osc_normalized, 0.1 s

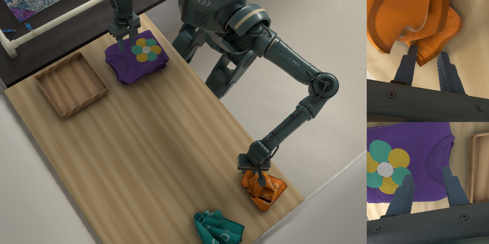R 371 -72 979, 10 15 -98, 99 9 12, 40. L 264 565 820, 0 1 -100, 77 -63 -1, 30. Base. Camera 789 751 2298, -28 -30 -91, -80 60 4

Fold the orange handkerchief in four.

[0.000, 0.000, 0.000, 0.000, 0.000, 0.000, 0.27, -0.002, 0.000, -0.017, 0.000, 0.000, 0.000, 0.45, 0.000, 0.000, 0.000]
